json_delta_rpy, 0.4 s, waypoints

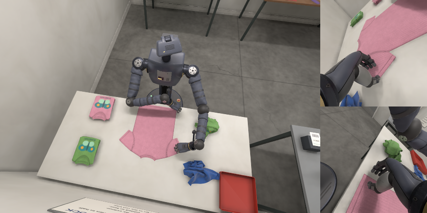R 310 144 53, 0 0 -100, 0 100 0, 32, tips 15 25 124, 21 72 125, 4 73 125, -12 73 122, -28 75 109. L 650 236 41, 0 -1 -100, -18 98 0, 32, tips 15 -24 124, 21 -70 125, 4 -72 125, -12 -73 122, -28 -75 109. Base. Camera 881 98 1298, -41 -7 -91, -18 98 1

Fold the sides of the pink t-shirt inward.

{"right": {"position": {"x": 0.4, "y": -1.6, "z": -6.3}, "rotation": {"roll": 0.3, "pitch": 0.0, "yaw": -0.2}, "grip": 0.38, "thumb": {"thumb_x": -0.5, "thumb_y": -4.2, "thumb_z": 0.7}, "index": {"index_x": 0.0, "index_y": 0.9, "index_z": 0.7}, "middle": {"middle_x": 0.0, "middle_y": -0.5, "middle_z": 0.6}, "ring": {"ring_x": 0.0, "ring_y": -0.2, "ring_z": 0.0}, "little": {"little_x": 0.1, "little_y": -0.2, "little_z": 0.0}}, "left": {"position": {"x": -0.3, "y": -1.4, "z": -3.6}, "rotation": {"roll": 0.1, "pitch": 0.0, "yaw": 0.0}, "grip": 0.37, "thumb": {"thumb_x": -0.2, "thumb_y": 2.6, "thumb_z": 0.8}, "index": {"index_x": 0.0, "index_y": -1.3, "index_z": 0.5}, "middle": {"middle_x": -0.1, "middle_y": -0.6, "middle_z": 0.0}, "ring": {"ring_x": 0.0, "ring_y": -0.8, "ring_z": 0.0}, "little": {"little_x": 0.1, "little_y": -0.8, "little_z": 0.0}}}
